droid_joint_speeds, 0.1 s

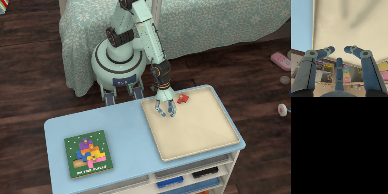R joints -17 10 125 -20 13 -52, 434 135 97, 36 9 -93, 4 99 12, 31, tips 0 -23 147, 20 11 147, -20 12 146. Torso joints 117. Base. Camera 1436 -276 1453, -63 18 -75, 27 96 1

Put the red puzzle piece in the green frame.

[-0.60, 0.04, -0.01, 0.18, 0.53, -0.34, 0.78, 0.000, 0.000, 0.000, 0.000, 0.000, 0.000, 0.000, 0.000, 0.000, 0.000, 0.000, 0.000, 0.00]
